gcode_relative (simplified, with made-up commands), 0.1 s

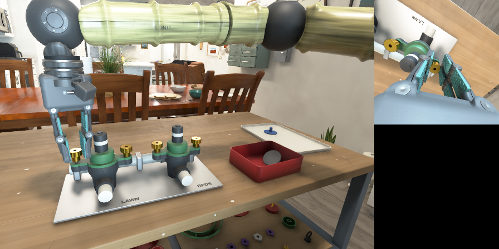R 669 392 919, -1 0 -100, -2 100 0, 23. Camera 221 424 1105, 79 -53 -31, -55 -83 4

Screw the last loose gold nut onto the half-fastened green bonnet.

G91 G1 X0.0 Y0.0 Z0.0 A0.0 B0.0 C0.0 S19.2
